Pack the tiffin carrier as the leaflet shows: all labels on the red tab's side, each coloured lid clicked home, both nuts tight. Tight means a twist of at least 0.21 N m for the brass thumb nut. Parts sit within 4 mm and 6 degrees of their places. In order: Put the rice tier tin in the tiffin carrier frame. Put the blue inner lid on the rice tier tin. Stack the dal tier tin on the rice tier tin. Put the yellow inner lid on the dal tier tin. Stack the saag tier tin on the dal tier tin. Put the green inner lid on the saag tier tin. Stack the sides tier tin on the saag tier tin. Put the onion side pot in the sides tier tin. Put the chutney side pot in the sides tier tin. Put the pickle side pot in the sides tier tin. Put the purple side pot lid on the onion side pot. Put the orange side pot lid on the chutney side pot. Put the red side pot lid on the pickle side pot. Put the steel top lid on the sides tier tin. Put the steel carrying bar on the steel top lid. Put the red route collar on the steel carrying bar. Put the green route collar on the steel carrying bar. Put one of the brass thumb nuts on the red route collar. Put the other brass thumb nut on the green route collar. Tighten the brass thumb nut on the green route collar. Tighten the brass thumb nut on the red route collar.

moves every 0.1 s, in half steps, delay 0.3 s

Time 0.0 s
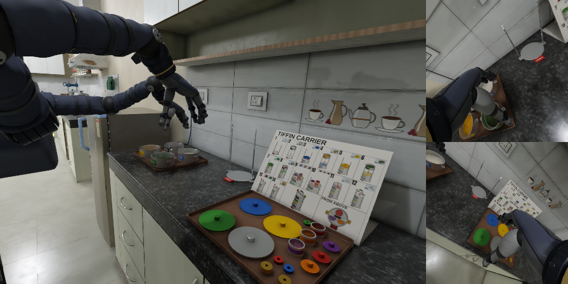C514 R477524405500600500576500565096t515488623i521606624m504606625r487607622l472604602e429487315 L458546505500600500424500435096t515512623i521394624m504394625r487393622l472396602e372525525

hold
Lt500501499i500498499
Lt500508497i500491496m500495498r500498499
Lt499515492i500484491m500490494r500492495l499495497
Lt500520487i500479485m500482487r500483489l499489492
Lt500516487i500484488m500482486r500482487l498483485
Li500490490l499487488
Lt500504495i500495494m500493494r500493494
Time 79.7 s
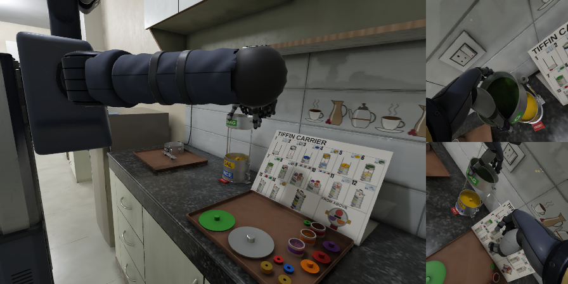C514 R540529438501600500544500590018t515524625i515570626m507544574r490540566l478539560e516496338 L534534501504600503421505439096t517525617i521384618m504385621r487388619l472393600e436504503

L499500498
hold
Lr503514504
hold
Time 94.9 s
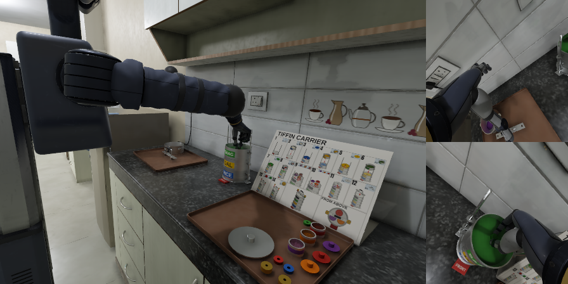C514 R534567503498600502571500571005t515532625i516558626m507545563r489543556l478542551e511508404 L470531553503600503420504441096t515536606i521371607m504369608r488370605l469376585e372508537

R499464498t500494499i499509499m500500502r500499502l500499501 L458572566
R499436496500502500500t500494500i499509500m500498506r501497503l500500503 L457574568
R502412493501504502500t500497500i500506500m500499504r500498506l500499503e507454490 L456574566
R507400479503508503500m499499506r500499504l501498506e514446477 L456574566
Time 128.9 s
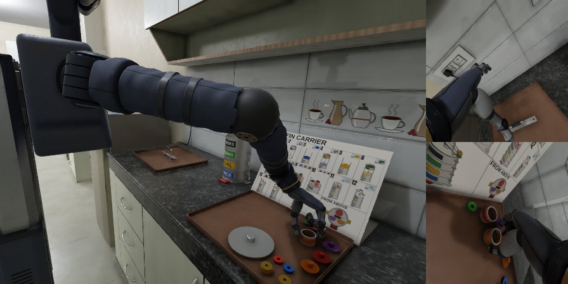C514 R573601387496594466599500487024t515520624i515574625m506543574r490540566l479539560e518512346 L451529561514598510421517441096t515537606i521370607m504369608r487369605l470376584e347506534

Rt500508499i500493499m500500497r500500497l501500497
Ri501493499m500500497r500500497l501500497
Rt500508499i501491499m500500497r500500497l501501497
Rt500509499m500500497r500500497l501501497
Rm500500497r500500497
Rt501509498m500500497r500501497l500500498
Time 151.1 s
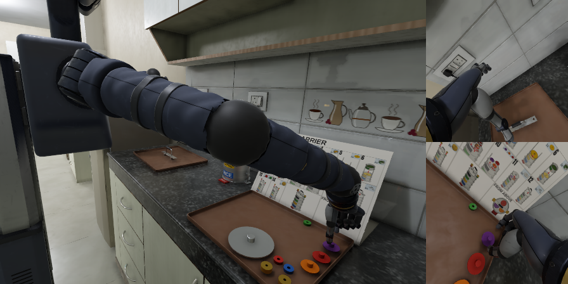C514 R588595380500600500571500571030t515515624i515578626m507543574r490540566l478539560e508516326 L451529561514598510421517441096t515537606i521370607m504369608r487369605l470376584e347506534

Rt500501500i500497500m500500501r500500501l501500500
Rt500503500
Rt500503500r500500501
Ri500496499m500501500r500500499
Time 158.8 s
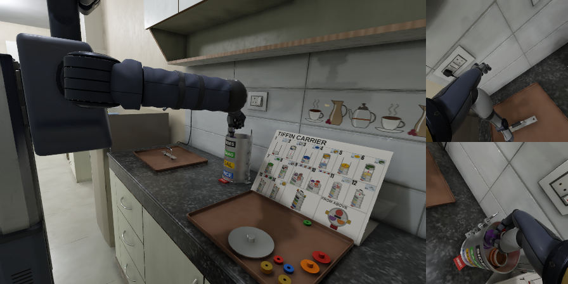C514 R526552506500600500538500592002t516534624i516557626m507545563r490543556l478542550e512505403 L451529561514598510421517441096t515537606i521370607m504369608r487369605l470376584e347506534

R501512498
hold
hold
R500508500498500501500
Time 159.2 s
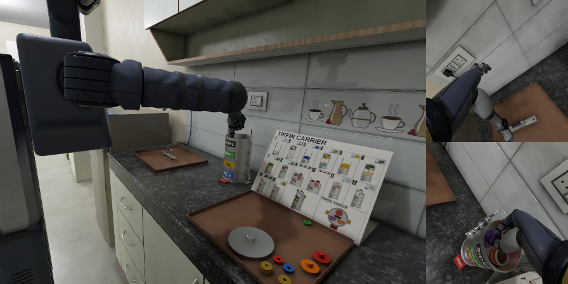C514 R526554506500600500538500592002t516535624i516557626m507545563r490543556l478542550e512506403 L451529561514598510421517441096t515537606i521370607m504369608r487369605l470376584e347506534

R502514499
R502518499
R502522499
R502522499
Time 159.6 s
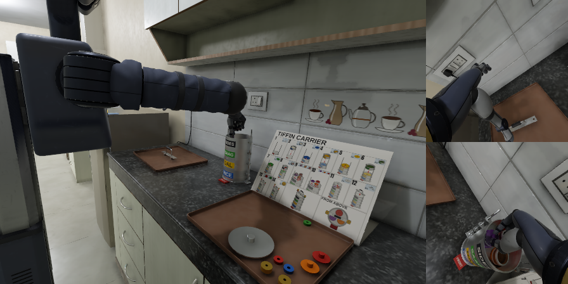C514 R526554506500600500538500592002t516534624i516557626m507545563r490543556l478542550e512506403 L451529561514598510421517441096t515537606i521370607m504369608r487369605l470376584e347506534

hold
hold
R501514498t501508498i501492497
R501508498t500501500i500500501
R502504499t500498500i500501500
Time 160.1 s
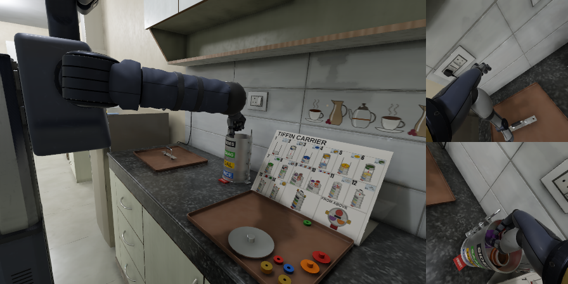C514 R526555506501600501538499592002t516534624i516556625m507545563r490543556l478542550e512507403 L451529560514598510421518441096t515537606i521370607m504369608r487369605l470376584e347506534

R502496499t500497500i500503500
R499482498t500497499i499504499
R499464498t500495500i499508500m500500502r500499502l500499501
R499448490500504500500t500497500m500497504r500497504l501498505
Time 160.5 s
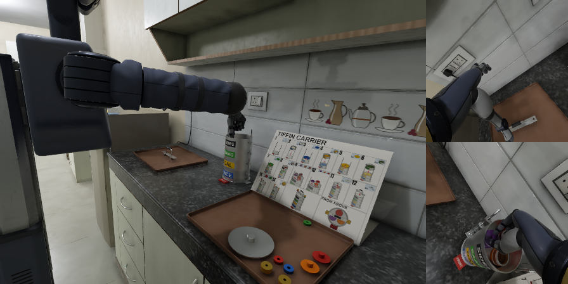C514 R526554506500600500538500592005t516531624i516557626m507545563r490543556l478542550e512507403 L451529561514598510421517441096t515537606i521370607m504369608r487369605l470376584e347506534

R500444477500508500500t500499500m500499505r500499505l500499504
R500462448500514500500m499499508r500499503l501498504e523472450
R502488420500520500500r500500502l501499504
R507508398500520500500m500500505r500500502l501499504
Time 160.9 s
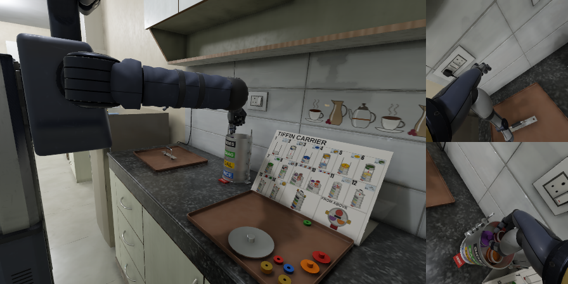C514 R526546504500600500540500592012t515527624i515565626m507543565r490541559l478540553e513504402 L451529561514598510421517441096t515537606i521370607m504369608r487369605l470376584e347506534

R508520390500520500500r500500502
R508528388498520501500m500500502r500500502
R508532390498518501500r500500502l500500501
R511536391499516502500r500500502e505512401
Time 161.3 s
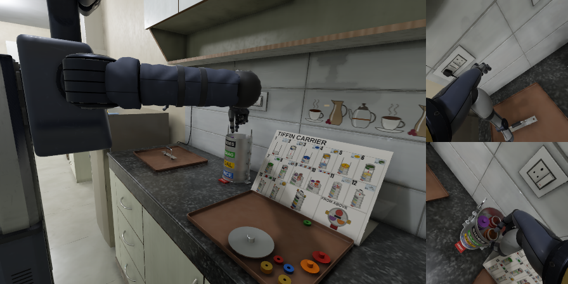C514 R527544487501600500552499585012t516528624i515566626m506543573r490541562l479539558e518500388 L451529561514598510421517441096t515537606i521370607m504369608r487369605l470376584e347506534

R515538392499516502500e499508401
R517538391498516501500r500499501
R518540393500516500500r500499501
R520540395500516500500
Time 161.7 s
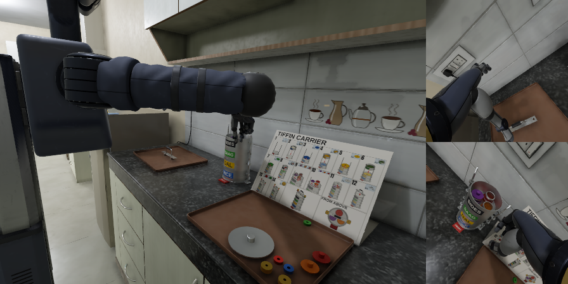C514 R529551464500600500563500578012t516528624i515566626m506543574r490541565l479539559e521503366 L451529561514598510421517441096t515537606i521370607m504369608r487369605l470376584e347506534

R523542396498516501500
R525542397498516501500
R527542397500516500500
R529542398500516500500e463492419
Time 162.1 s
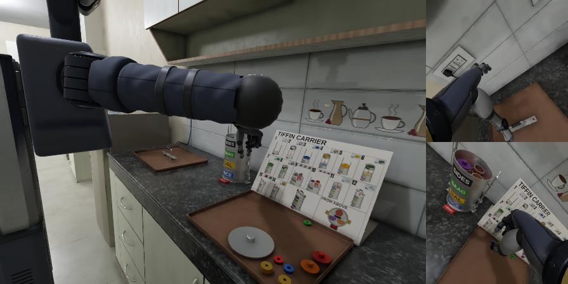C514 R533559441501600500572499570012t516528624i515566626m506543574r490540566l479539559e518506345 L451529561514598510421517441096t515537606i521370607m504369608r487369605l470376584e347506534

R529542398501514502500
R533542401500514500500
R534544401498516501500
R536544400498516501500
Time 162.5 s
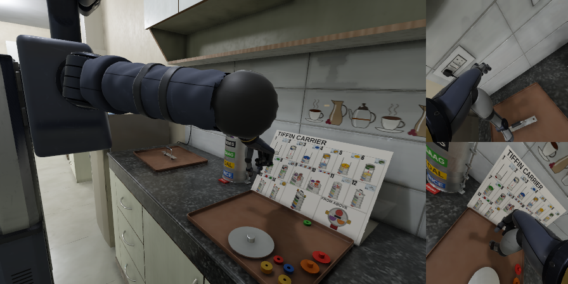C514 R539569419501600500579500561012t516528624i515566626m506543574r490540566l479539559e511507326 L451529561514598510421517441096t515537606i521370607m504369608r487369605l470376584e347506534

R539544402500516500500
R541544403500518500500
R544544405500518500500
R544544406500518500500
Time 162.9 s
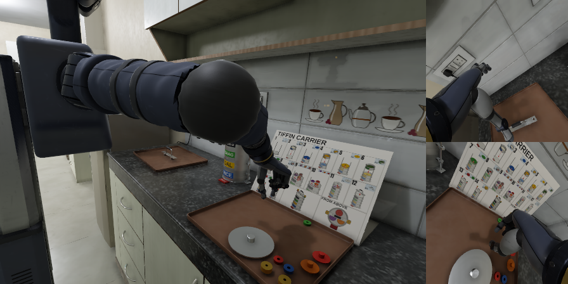C514 R546578398500600500586500552012t516528624i515566626m506543574r490540566l479539559e501506313 L451529561514598510421517441096t515537606i521370607m504369608r487369605l470376584e347507534

R544546406500518500500
R545544410500518500500
R542538422499518498500
R530526446499516498500
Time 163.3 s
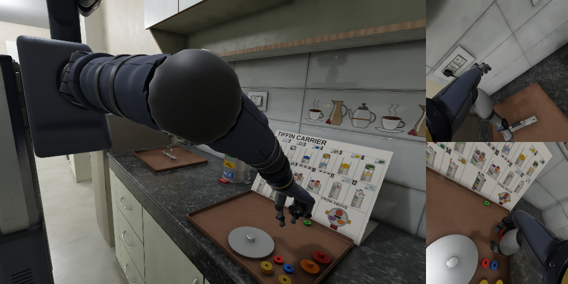C514 R556587377500600500592500540012t516528624i515566626m506543574r490540566l479539559e495504306 L451529561514598510421517441096t515537606i521370607m504369608r487369605l470376584e347507534

R516516468500512500500
R506508486500508500500
R503502495
hold
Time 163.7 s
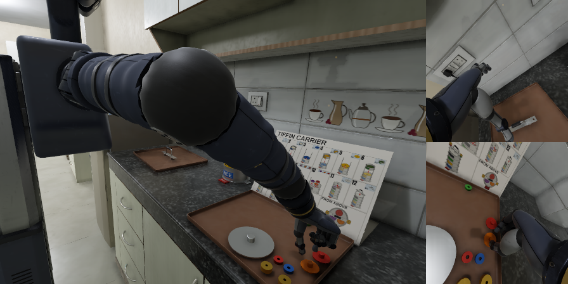C514 R563595363500600500596500528012t516528624i515566626m506543574r490540566l479539559e494504305 L451529560514598510421517441096t515537606i521370607m504369608r487369605l470376584e347507534

hold
hold
R502514499
R504528499
R503530497
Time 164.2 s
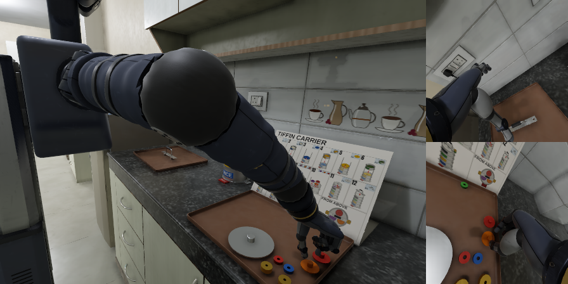C514 R564595362500600500597500526012t516528624i515566626m506543574r490540566l479539559e494504305 L451529561514598510421517441096t515537606i521370607m504369608r487369605l470376584e347507534

R501524498
R500514500
R498506501
hold
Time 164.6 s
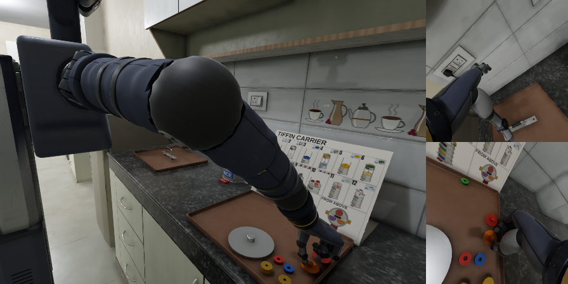C514 R565600361500600500597500526012t516528624i515566626m506543574r490540566l479539559e495506307 L451529561514598510421517441096t515537606i521370607m504369608r487369605l470376584e347507534

R500500500
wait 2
R500500500t499502501i500495500
R498502501t499503501i500494500
Rt499504500i500493499
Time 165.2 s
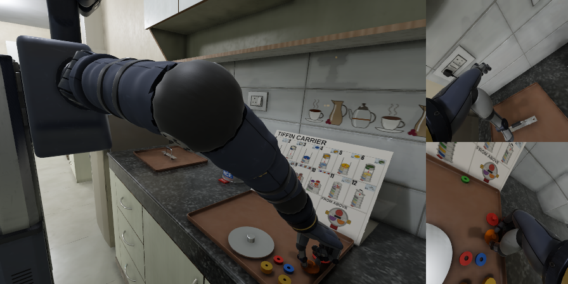C514 R565602361500600500597500526012t516528624i515566626m506543574r490540566l479539559e496506307 L451529561514598510421517441096t515537606i521370607m504369608r487369605l470376584e347507534

Rt500506500i500493500
Ri501494500
Rt501500500i501494500
R500502500t500502499i501493499
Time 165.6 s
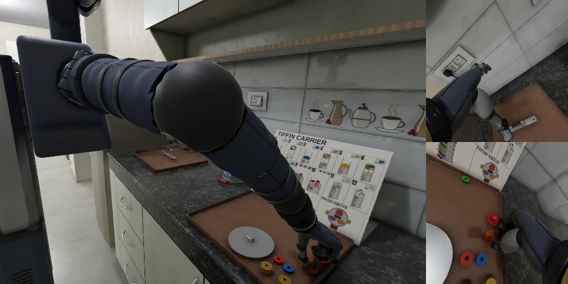C514 R564602361500600500597500526006t515531625i516560625m506543574r490540566l479539559e496506307 L451529561514598510421517441096t515537606i521370607m504369608r487369605l470376584e347507534

Rt501509497i501491497m500500499r500500499
Rt501517495i502487495m500500497r500500497l501500498
Rt502522493i503483493
Ri503483493m500500497r500500497l501500497
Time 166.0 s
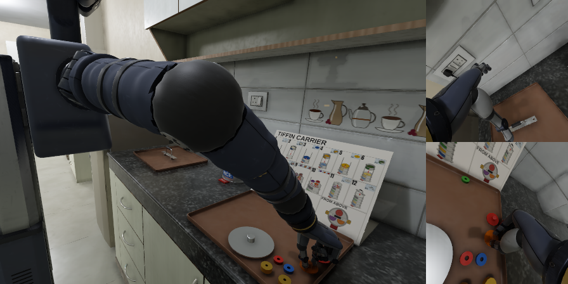C514 R564602361500600500597500526004t515531625i516556626m506543574r490540566l479539559e496506307 L451529561514598510421517441096t515537606i521370607m504369608r487369605l470376584e347507534

Rm500500497r500500497
R500498500t502519494m500500497r500500497l501500497
R500484500m500500497r500500497
R501466502
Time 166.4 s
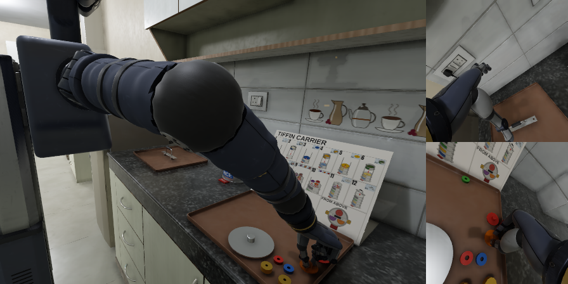C514 R564602361500600500597500526001t514533624i516556626m506543571r490540562l479539557e496506307 L451529561514598510421517441096t515537606i521370607m504369608r487369605l470376584e347507534

R499444511500502500500m500500497r500501497l500500498
R494428523
R489424549500504500500t503519494m500500497l500501498
R484426569500506500500
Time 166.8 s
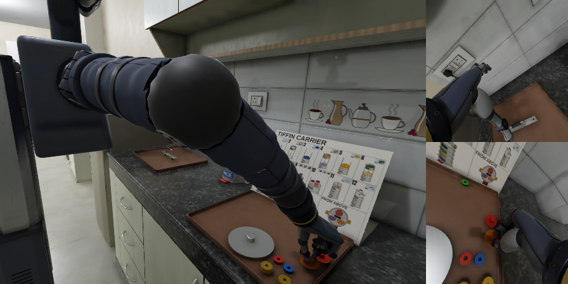C514 R564597362500600500597500526001t514533625i516556626m506543567r490540559l480539554e495505306 L451529561514598510421517441096t515537606i521370607m504369608r487369605l470376584e347507534

R482430584498506501500m500501498r499501499l500501499e522500521
R483434586e530500527
R481438588500504500500e535502536
R479440589500506500500i503482492m500501499r500502499l500501499
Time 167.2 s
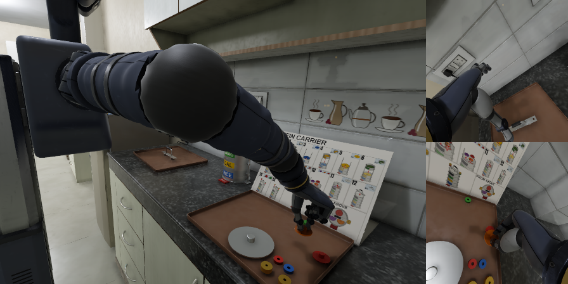C514 R562581373500600500597500522001t515534625i516556626m506544564r491541557l479540552e494503305 L451529561514598510421517441096t515537606i521370607m504369608r487369605l470376584e347507534

R478440591
R479442593501504502500
R480444593500504500500
R481446595500504500500e546498574
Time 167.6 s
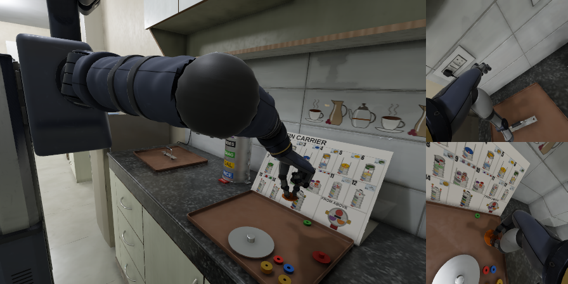C514 R558568392500600500598500519002t515534625i516556626m506545563r490542556l478541551e501504312 L451529561514598510421517441096t515537606i521370607m504369608r487369605l470376584e347506534

R479446595500504500500e544492581
R479448595500504500500e541486586
R479450595500504500500
R479452595500506500500
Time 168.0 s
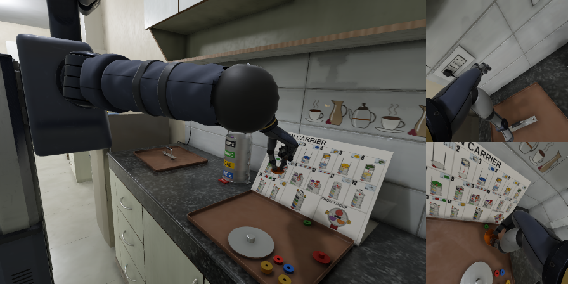C514 R553556412500600500599500516002t515534625i516556626m506545563r490543556l478541551e510504326 L451529561514598510421517441096t515537606i521370607m504369608r487369605l470376584e347506534

R478452598
R478454598500504500500
R478456598500504500500
R476460600500506500500e503476607
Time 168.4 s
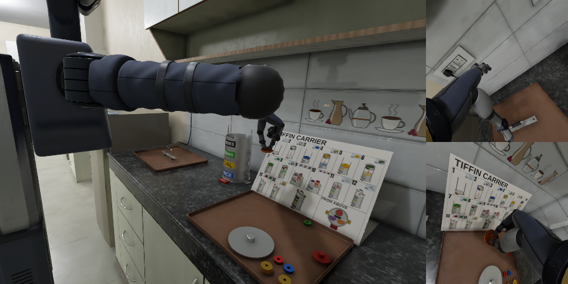C514 R549545432500600500599500512002t515534625i516556626m506545563r490543556l478541551e518502345 L451529561514598510421517441096t515537606i521370607m504369608r487369605l470376584e347506534

R477462602
R477466602499504498500
R477472602500506500500
R475478605500506500500
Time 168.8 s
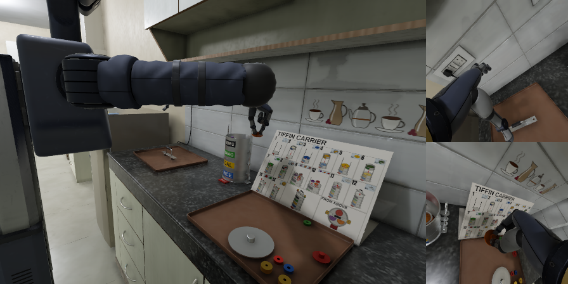C514 R544536454500600500600500509002t515534625i516556626m506545563r490543556l478541551e521498368 L451529561514598510421517441096t515537606i521370607m504369608r487369605l470376584e347506534

R475490605502506499500e463486606
R477506602501506498500e456492602
R481534586501506498500e457508585
R485558566
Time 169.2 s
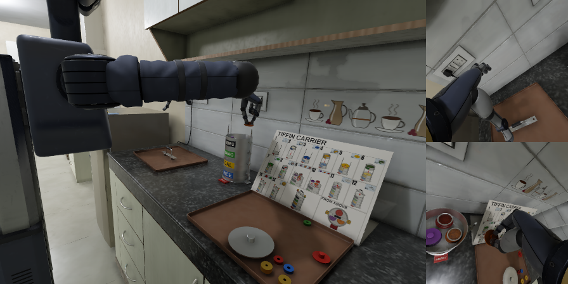C514 R539531476499600499600501505002t515534625i516556626m506545563r490543556l478541551e517494392 L451529561514598510421517441096t515537606i521370607m504369608r487369605l470376584e347506534

R492576538500504500500
R498580515
R501566502
R502542499
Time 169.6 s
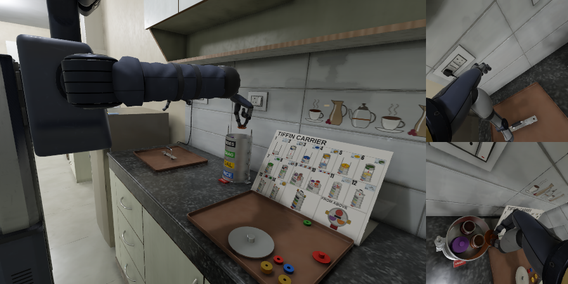C514 R535539493500600499600500501002t515534625i516556626m506545563r490543556l478541551e508496411 L451529561514598510421517441096t515537606i521370607m504369608r487369605l470376584e347506534

R500520500
R500510500
hold
R499500498
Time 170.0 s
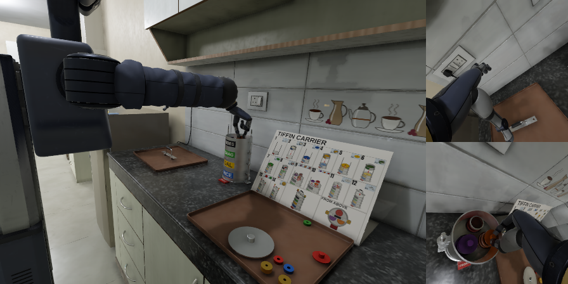C514 R535551494500600499600500500002t515534625i516556626m506545563r490543556l478541551e506503413 L451529561514598510421517441096t515537606i521370607m504369608r487369605l470376584e347506534

hold
hold
hold
R499504498
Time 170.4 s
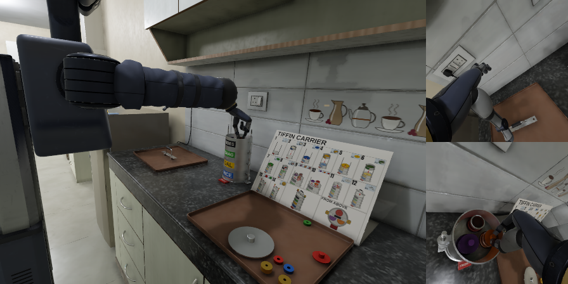C514 R535552494500600499600500500002t515534625i516556626m506545563r490543556l478541551e506504413 L451529561514598510421517441096t515537606i521370607m504369608r487369605l470376584e347506534

R499508498
R499512498
R499512498
hold
R500502500
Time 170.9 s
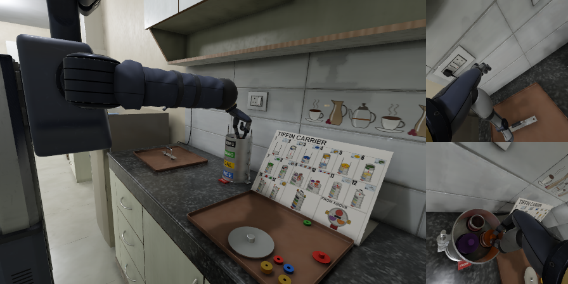C514 R535553494500600499600500500002t515534625i516556626m506545563r490543556l478541551e507504413 L451529561514598510421517441096t515537606i521370607m504369608r487369605l470376584e347506534

hold
R500502500
hold
R500508500
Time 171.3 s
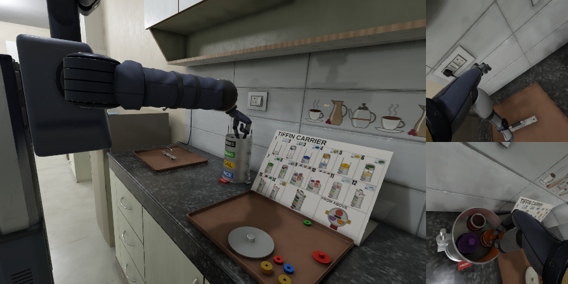C514 R535554494500600499600500500002t515534625i516556626m506545563r490543556l478541551e507505412 L451529561514598510421517441096t515537606i521370607m504369608r487369605l470376584e347506534

R500514500
R500518500
R500522500
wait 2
R500514500t501510497i501491497
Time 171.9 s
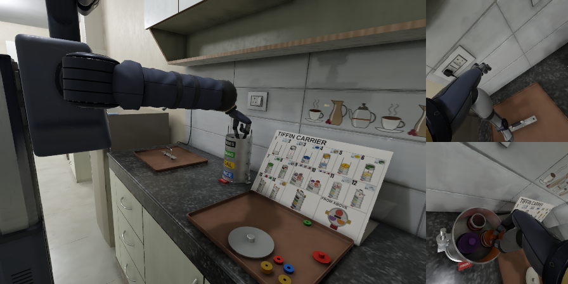C514 R535554494500600500600500500002t515534625i516556626m506545563r490543556l478541551e507505413 L451529560514598510421518441096t515537606i521370607m504369608r487369605l470376584e347506534

R500508500t499500500i500499500
R502502499t500498500i500501500
R500496500t500497500i500503500
R499482498t500497500i499504500e501486498
R499462498t500494500i499509500m500500502r500499502l500499501e502474499
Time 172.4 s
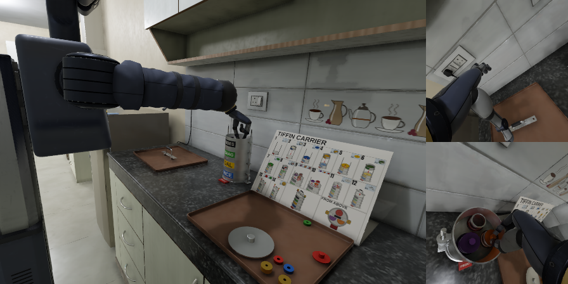C514 R535554494500600500600500500003t515533625i516557626m506545563r490543556l478541551e507505413 L451529560514598510421517441096t515537606i521370607m504369608r487369605l470376584e347506534

R499436498t500497500i499507500m500498506r500497503l500498505e502462499
R501418496m500499504r500498506
R506418484498492499500m500499507r500499504
R511436466496486499500l501500502
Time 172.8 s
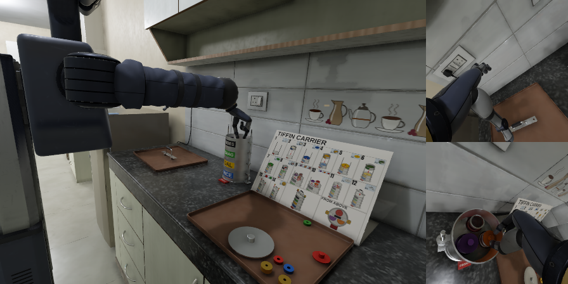C514 R535551494500600499600500500010t514529625i515561626m506545563r490543556l478541551e507503412 L451529561514598510421517441096t515537606i521370607m504369608r487369605l470376584e347506534

R521464436495480497500m500500505r500500502l501500502
R529492413495478497500
R534514399495478497500m500500502r500500502l500500502e546504389
R534528399496480499500r500500502l500500502
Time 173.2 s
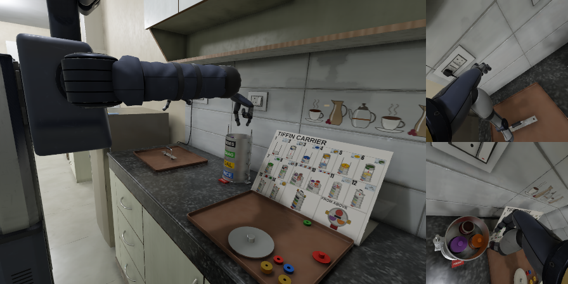C514 R536535490501600498600499505013t515527625i515566626m507543571r490540561l478539556e509495409 L451529561514598510421517441096t515537606i521370607m504369608r487369605l470376584e347506534

R533536401494482500500r500500502
R529540405493482498500r500500502
R529544405495482497500
R529548405496482499500e504516395
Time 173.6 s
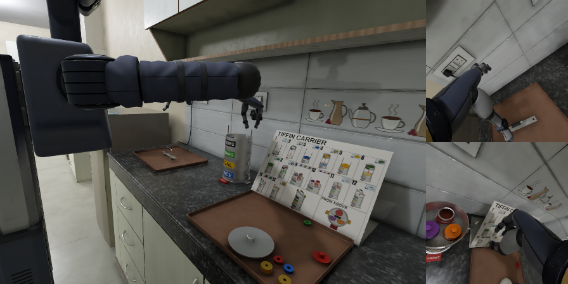C514 R543536470504600495598497521013t515527625i515566626m507543574r490540564l478539558e518496386 L451529560514598510421517441096t515537606i521370607m504369608r487369605l470376584e347507534

R532550406496484499500
R530550406495484497500
R528552409495484497500
R528552409496484499500
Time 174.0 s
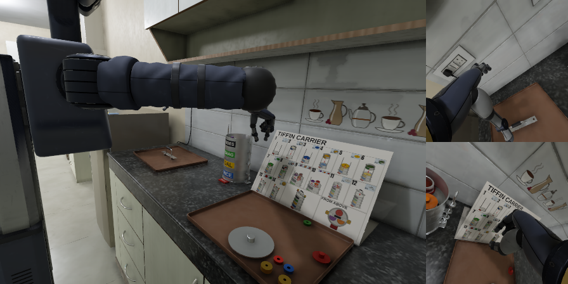C514 R549546450506599492594497534013t515527625i515566626m507543574r490540566l478539559e521500364 L451529561514598510421517441096t515537606i521370607m504369608r487369605l470376584e347506534

R530554408496484499500
R530554408496484499500
R528554409495484497500e468502424
R529554411495484497500e469496434
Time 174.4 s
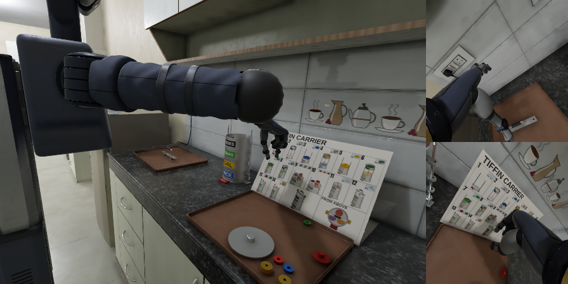C514 R556557430509599489589497545013t515527625i515566626m507543574r490540566l478539559e518504343 L451529561514598510421517441096t515537606i521370607m504369608r487369605l470376584e347506534

R527556411496484499500
R527558411498484499500
R529558411497484497500
R529558411495482497500
